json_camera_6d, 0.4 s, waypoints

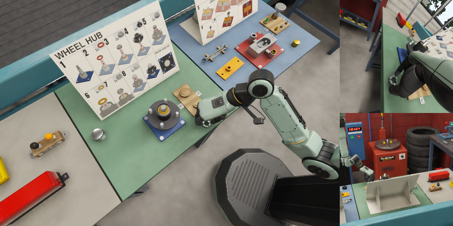R 149 37 731, 0 39 92, -99 13 -6, 22, tips 20 28 149, 20 85 150, 8 52 90, -14 48 79. Camera 709, 1 -39 -92
{"arm": {"position": [0.149, 0.037, 0.731], "rotation": [0.139, 0.911, -0.388, -0.990, 0.126, -0.059], "gripper": 0.022, "thumb": [0.020, 0.028, 0.149], "index": [0.020, 0.085, 0.150], "middle": [0.008, 0.052, 0.090], "ring": [-0.014, 0.048, 0.079]}}

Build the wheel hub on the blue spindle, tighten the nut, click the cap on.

{"arm": {"position": [0.149, 0.040, 0.734], "rotation": [0.139, 0.911, -0.388, -0.990, 0.125, -0.060], "gripper": 0.012, "thumb": [0.020, 0.034, 0.149], "index": [0.021, 0.076, 0.150], "middle": [0.008, 0.053, 0.090], "ring": [-0.014, 0.048, 0.079]}}
